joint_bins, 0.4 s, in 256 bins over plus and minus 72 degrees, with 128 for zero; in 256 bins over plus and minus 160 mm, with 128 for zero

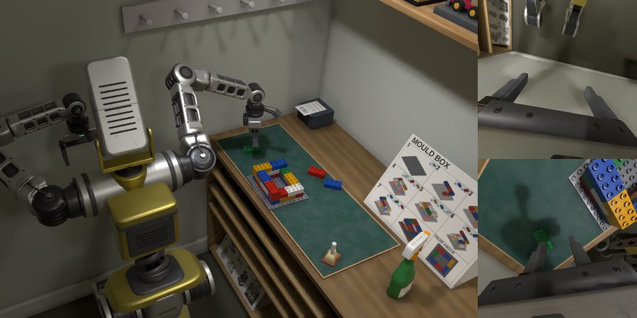R joints 122 6 105 105 60 63 21, 263 -550 97, -4 -6 -100, -86 51 1, 46. L joints 107 31 -83 116 -69 97 -92, 333 73 176, 0 0 -100, 0 100 0, 110. Torso joints 242. Base. Camera -1031 236 1216, 68 -38 -63, -46 -89 3

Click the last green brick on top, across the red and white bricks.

123 136 138 113 130 128 120 106 128 128 128 128 128 128 128 255 128 128 128 128
